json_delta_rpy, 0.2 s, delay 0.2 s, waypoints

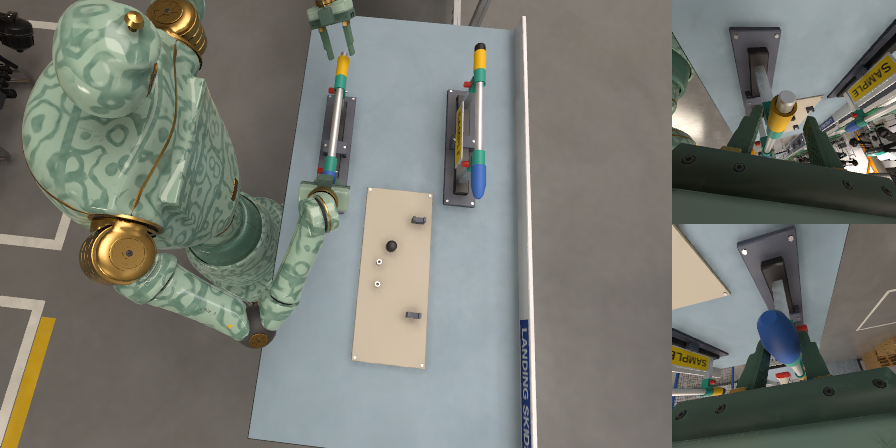R 395 20 1031, 1 64 -76, -100 1 0, 35. L 389 387 1048, 34 -60 -73, 91 0 42, 50. Base. Camera 452 -340 1933, -3 27 -96, 99 10 0

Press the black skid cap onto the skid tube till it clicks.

{"right": {"position": {"x": -0.4, "y": 2.2, "z": -0.3}, "rotation": {"roll": 0.7, "pitch": 0.0, "yaw": -0.2}, "grip": 0.00}, "left": {"position": {"x": 4.2, "y": -39.8, "z": 30.0}, "rotation": {"roll": -6.3, "pitch": 13.6, "yaw": 10.0}}, "base": {"forward": 0.2, "left": 0.3, "turn_left": 0.0}}
